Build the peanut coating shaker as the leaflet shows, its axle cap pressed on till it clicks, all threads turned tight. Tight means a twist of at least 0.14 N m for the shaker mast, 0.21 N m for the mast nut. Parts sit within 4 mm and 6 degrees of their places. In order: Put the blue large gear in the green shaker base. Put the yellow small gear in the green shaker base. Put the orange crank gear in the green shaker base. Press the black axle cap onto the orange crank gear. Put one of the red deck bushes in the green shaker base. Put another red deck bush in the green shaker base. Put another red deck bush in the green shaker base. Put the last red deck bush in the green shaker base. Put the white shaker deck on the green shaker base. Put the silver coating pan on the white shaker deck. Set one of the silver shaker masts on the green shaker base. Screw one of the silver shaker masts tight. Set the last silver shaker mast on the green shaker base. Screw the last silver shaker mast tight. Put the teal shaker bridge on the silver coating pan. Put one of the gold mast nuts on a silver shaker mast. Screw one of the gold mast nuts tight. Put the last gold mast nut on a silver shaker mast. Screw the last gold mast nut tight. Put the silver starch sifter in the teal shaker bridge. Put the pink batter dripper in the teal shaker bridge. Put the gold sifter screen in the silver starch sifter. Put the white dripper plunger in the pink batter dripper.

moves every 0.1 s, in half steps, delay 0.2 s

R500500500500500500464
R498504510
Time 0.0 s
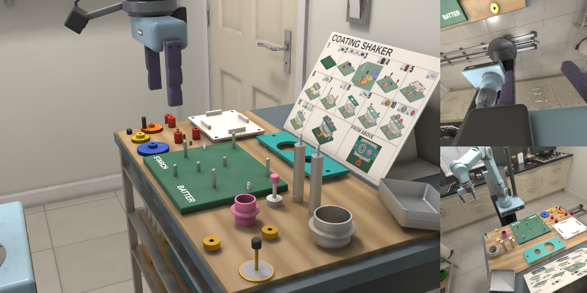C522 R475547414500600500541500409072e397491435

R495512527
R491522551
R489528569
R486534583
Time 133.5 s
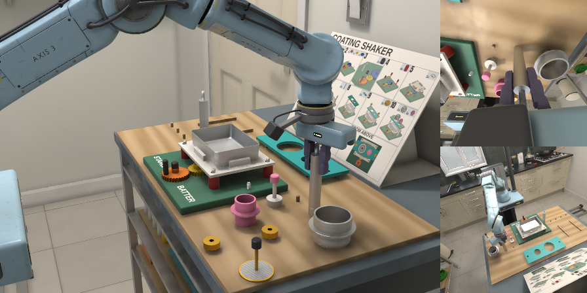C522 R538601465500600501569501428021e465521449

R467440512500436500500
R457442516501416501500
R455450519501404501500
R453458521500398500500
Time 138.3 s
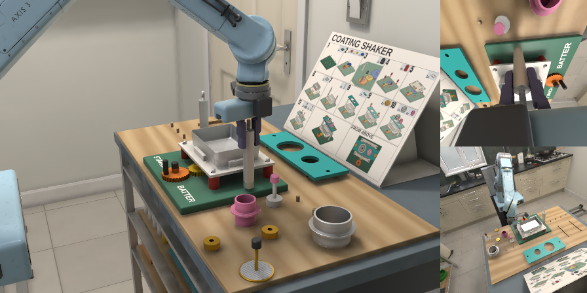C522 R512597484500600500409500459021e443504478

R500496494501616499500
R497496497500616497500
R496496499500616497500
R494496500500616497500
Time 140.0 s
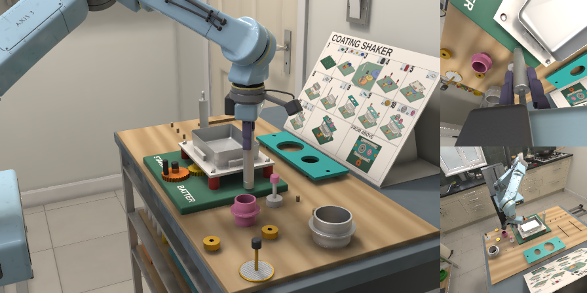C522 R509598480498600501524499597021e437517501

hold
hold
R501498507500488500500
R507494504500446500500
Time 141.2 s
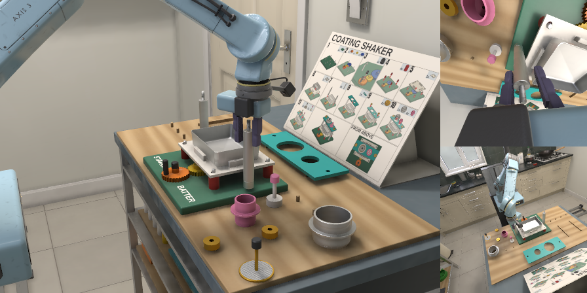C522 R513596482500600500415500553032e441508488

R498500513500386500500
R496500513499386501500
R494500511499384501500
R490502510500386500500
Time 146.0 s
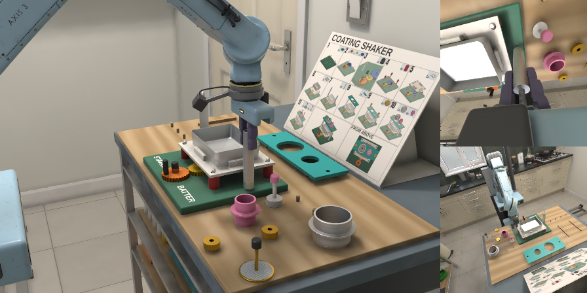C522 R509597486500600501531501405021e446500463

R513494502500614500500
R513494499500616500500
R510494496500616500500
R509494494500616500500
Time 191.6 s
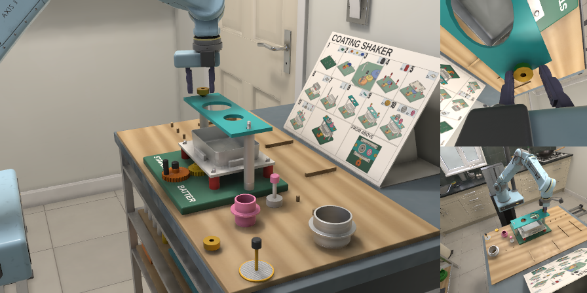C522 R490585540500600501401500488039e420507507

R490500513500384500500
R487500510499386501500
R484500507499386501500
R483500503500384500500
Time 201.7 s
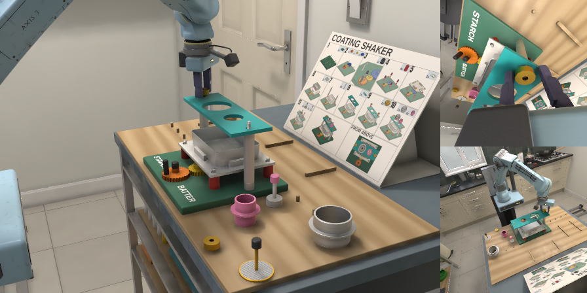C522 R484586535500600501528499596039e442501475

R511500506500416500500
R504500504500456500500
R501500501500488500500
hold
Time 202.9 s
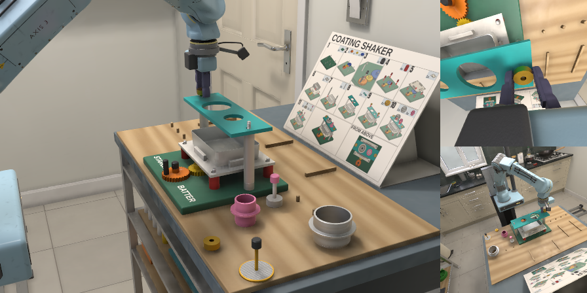C522 R487586536500600501460499592029e448505472

R492500500500562500500
R489498500500594500500
R487498501500602500500
R487498504500604500500
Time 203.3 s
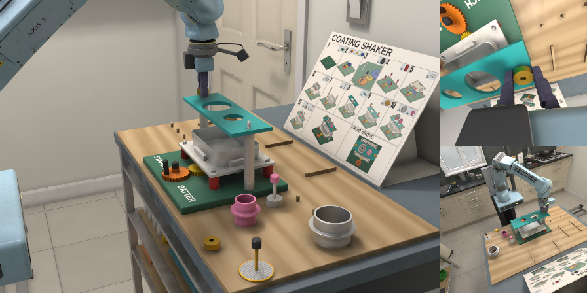C522 R486586536500600501490499599028e446504472

R487498507500606500500
R489498508500606500500
R491498511500606500500
R493498513500608500500
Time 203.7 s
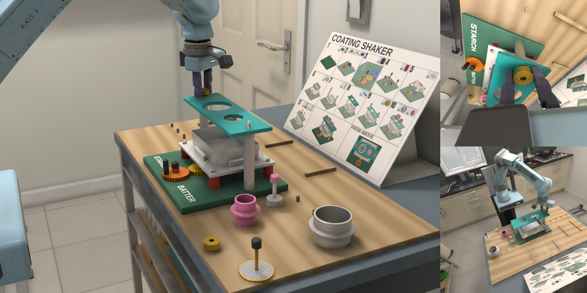C522 R483586537500600501563499577028e441501476

R494496514500610500500
R498496516500608500500
R501496516500608500500
R504496516500612500500
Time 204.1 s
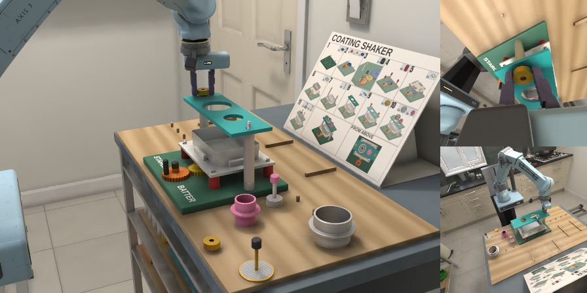C522 R482586539500600501600500506028e436500482

R505496514500616500500
R508496514500614500500
R510496510500612500500
R511494509500616500500
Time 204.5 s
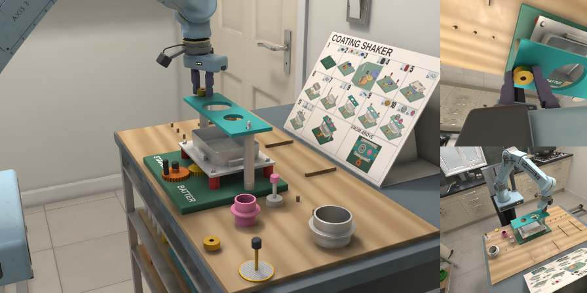C522 R483586542500600501571501430028e431501489

R513494504500614500500
R513494502501614499500
R511494500500614500500
R511494497500616500500
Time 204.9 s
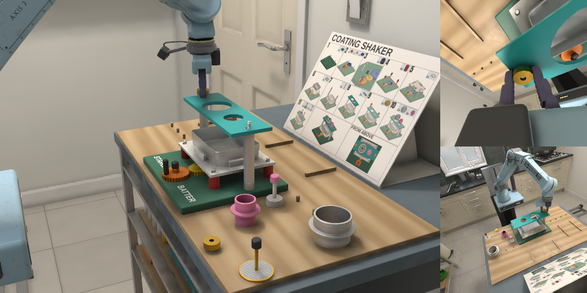C522 R486586543499600501493501400028e428503496

R509494494500616500500
R507494493500618500500e476512532
R504492490500616500500
R502492490501614499500
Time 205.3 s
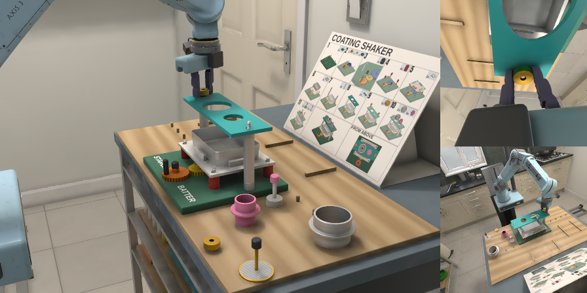C522 R489587541500600501419500441028e425505501

R497492489501616499500
R493492490501616499500
R492492491501616501500
R487492493503616500500
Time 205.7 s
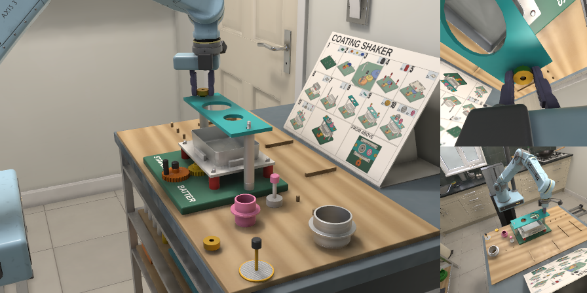C522 R489587538500600500403500523028e419508508

R484492496503614500500
R484490498503614500500
R486490503501584501500
R490490504500538500500
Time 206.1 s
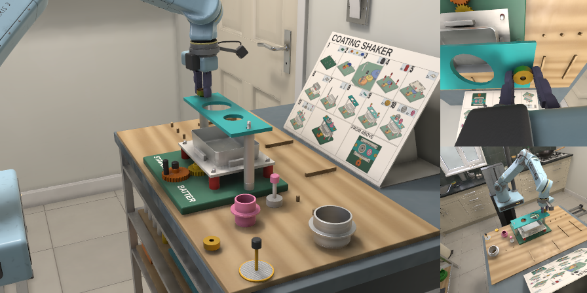C522 R488587536500600501456499590028e413511514

hold
hold
R496490504501498501511
hold
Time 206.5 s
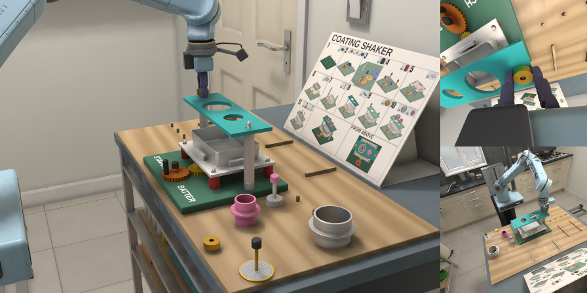C522 R487587535500600500483500598028e410514518

R496492507
hold
R499502507501486501500
R506502506501446501500
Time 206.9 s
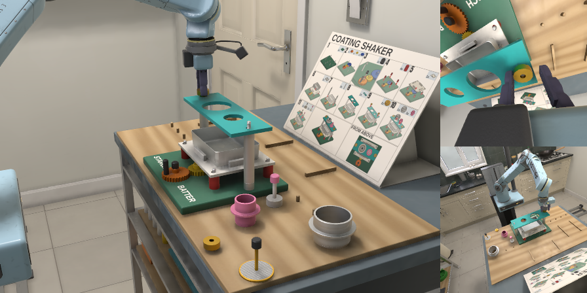C522 R486586535500600500482500598039e410513517

R511502506500404500500
R515502510500384500500
R513502513499380501500
R510504516499382501500
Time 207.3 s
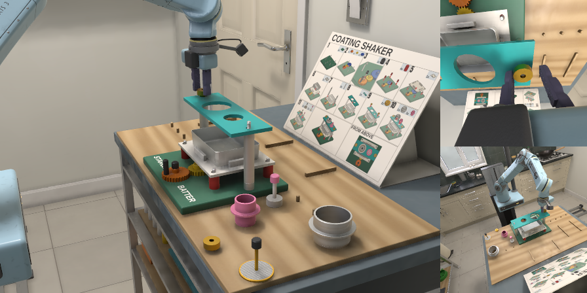C522 R488586536501600500439500579039e413511514

R505502517499382501500
R503502517499384501500
R498502516499384501500
R496500516501386501500
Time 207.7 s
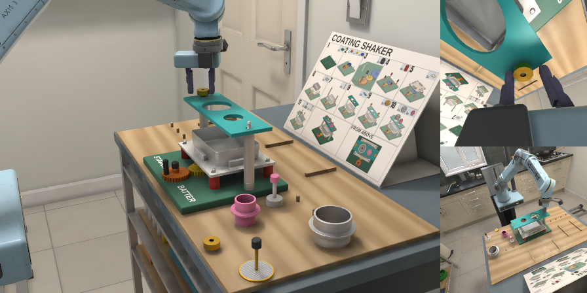C522 R490586540500600500400500503039e420508507

R491500514500384500500
R489500511500384500500
R484502510499386501500
R484500504499384501500
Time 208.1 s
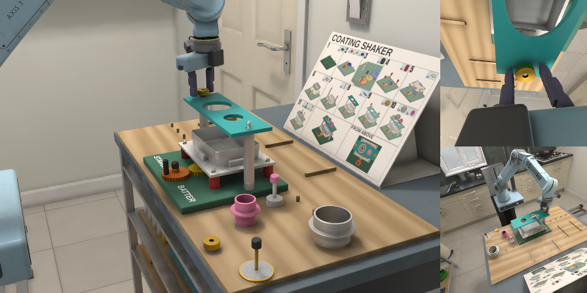C522 R488586543500600501432501426039e425506502

R484500501500386500500
R483500500500386500500
R484500496500384500500
R485502490500386500500
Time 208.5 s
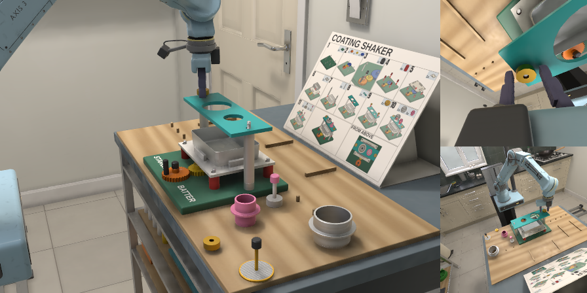C522 R485586544500600501513501401039e428503496

R486502489500386500500
R489500486500386500500
R493500484500386500500
R497500483500386500500
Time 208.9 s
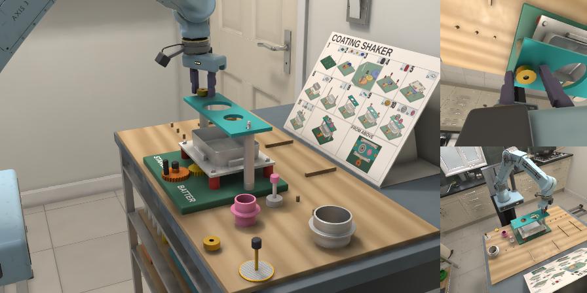C522 R482586542500600501584501445039e431500490

R500500483500390500500
R503500483500390500500
R507500485500390500500
R509502486500392500500
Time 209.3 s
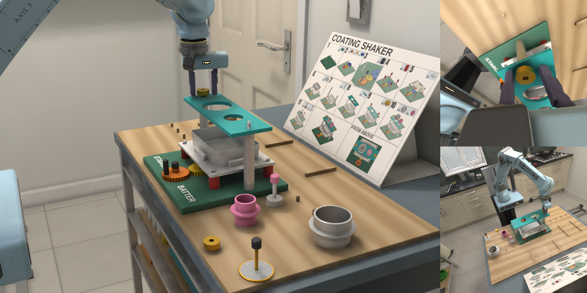C522 R481586538500600501597500526039e435499482

R513502487500394500500
R513502490500394500500
R514500495500396500500
R516500499500396500500
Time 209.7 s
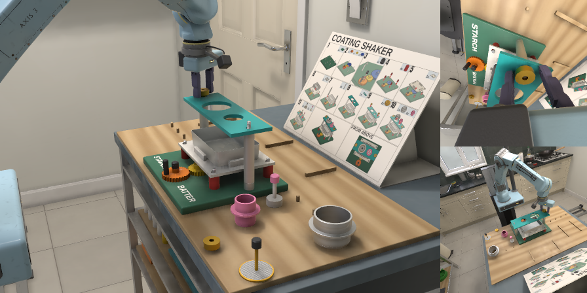C522 R483586536500600501548499588039e441500476

R516502504501396501500
R511502506501410501500
R506500503500450500500
hold
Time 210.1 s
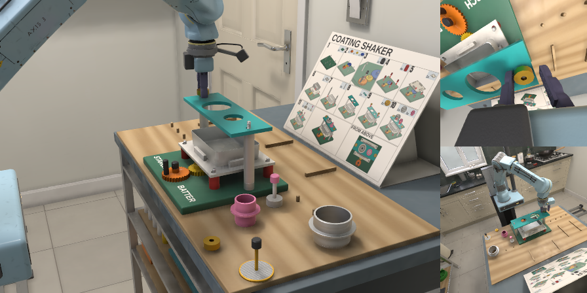C522 R486586536500600501473499596039e446504472

hold
hold
R500500500500500500461
hold
hold
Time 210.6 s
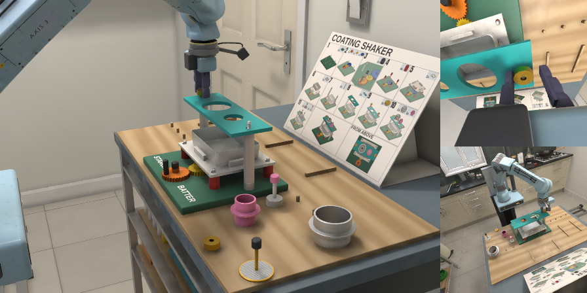C522 R487586536500600501461499592039e448505471

hold
hold
hold
R499500499500516500500
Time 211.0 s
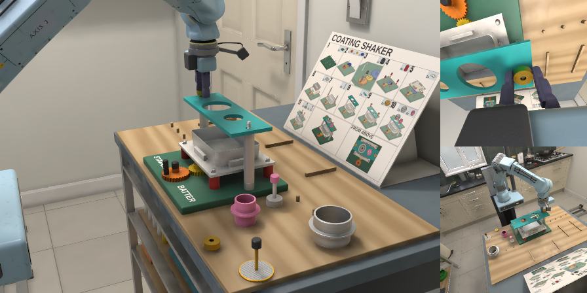C522 R487586536500600501460499592028e448505472

R493500499500558500500
R489500500500592500500
R487500501500604500500
R487500504500606500500
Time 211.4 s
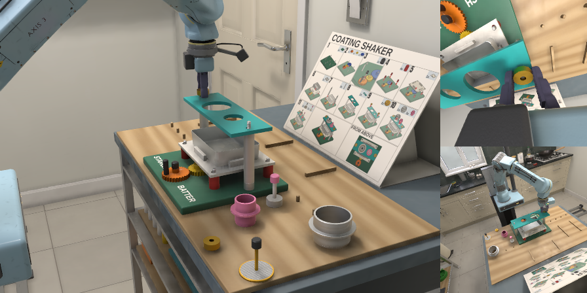C522 R486586536500600501488499599028e446504472

R489500506500604500500
R489500508500606500500
R491498511500608500500
R493498513500608500500
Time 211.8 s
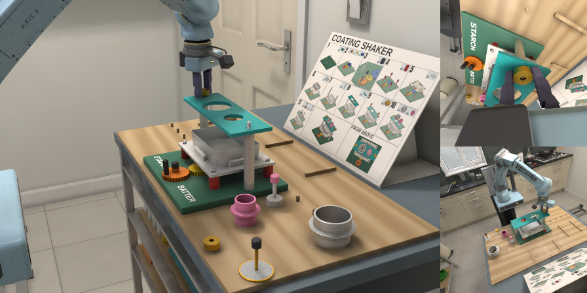C522 R483586537500600501562499579028e441501476

R494498514500610500500
R497498514500612500500
R500498514500610500500
R503498514500612500500
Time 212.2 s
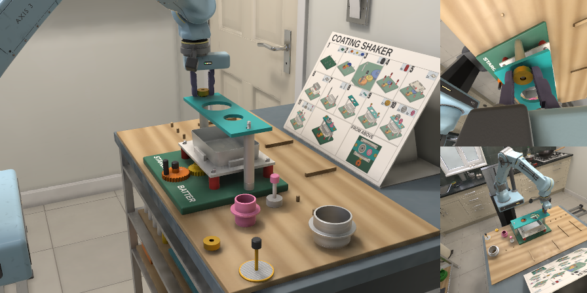C522 R482586539500600501600500508028e436500482

R505496514500612500500
R507496513500608500500
R510496510500612500500
R511496509500612500500
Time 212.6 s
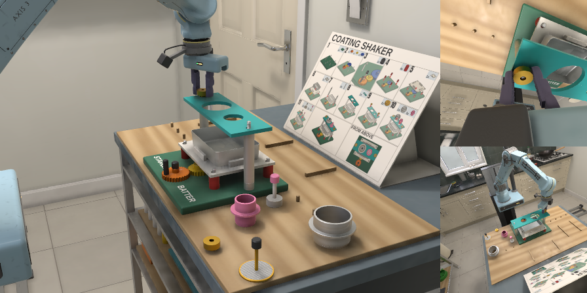C522 R483586542500600501573501432028e432501489

R511496506501610499500
R511496503501612499500
R511494500500610500500
R510494499500610500500
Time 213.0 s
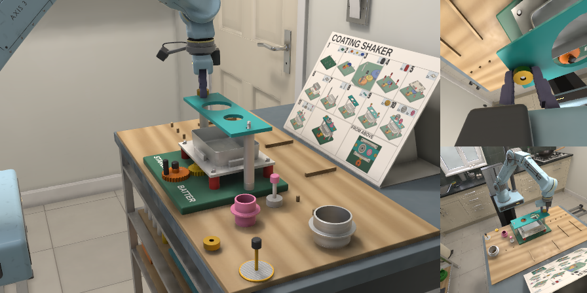C522 R486587543500600501499501400028e428503495

R509494497501610499500
R509494494501608499500
R504494493501610499500
R503494492501610499500
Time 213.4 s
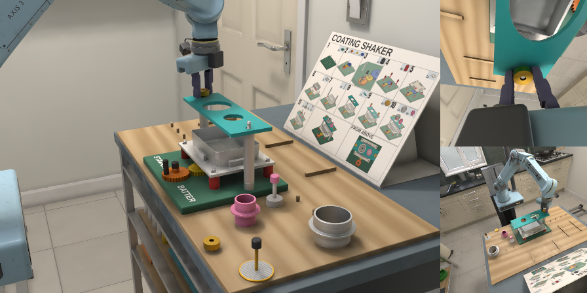C522 R488587541500600500425500434028e425505501

R500492492503610500500
R497492491503610500500e471512528
R494492491501612499500e469512531
R490492493501612499500e470512529
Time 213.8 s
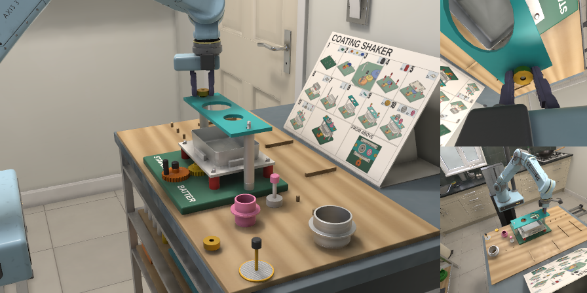C522 R489587539500600500400500509028e421507506

R489492494501612499500
R486492497503610500500
R484490498501610499500
R484490501501602499500
